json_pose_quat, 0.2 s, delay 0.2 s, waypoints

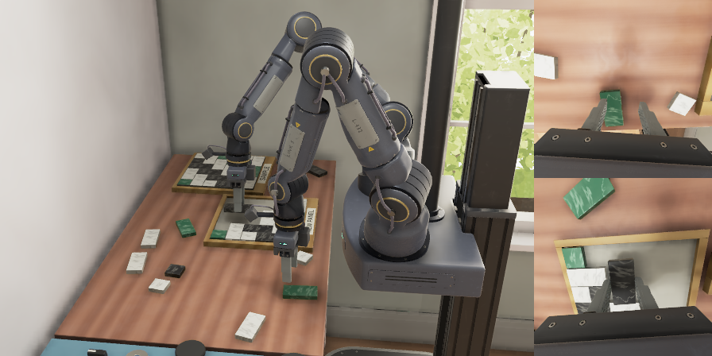R 467 -94 61, 1 10 -100, 2 -100 -10, 39. L 298 192 53, -2 0 -100, -13 -99 1, 51. Base. Camera 189 1340 864, 12 -89 -44, -99 -13 -2
{"right": {"position": [0.467, -0.094, 0.061], "rotation": [0.049, -0.999, -0.008, -0.003], "gripper": 0.039}, "left": {"position": [0.298, 0.192, 0.053], "rotation": [0.003, 0.998, -0.066, -0.008], "gripper": 0.051}, "base": [0.000, 0.000, 0.000]}

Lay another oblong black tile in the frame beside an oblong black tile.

{"right": {"position": [0.448, -0.080, 0.053], "rotation": [0.056, -0.998, -0.001, 0.000], "gripper": 0.029}, "left": {"position": [0.271, 0.215, 0.043], "rotation": [0.001, 1.000, 0.023, -0.003]}, "base": [-0.001, -0.001, 0.000]}
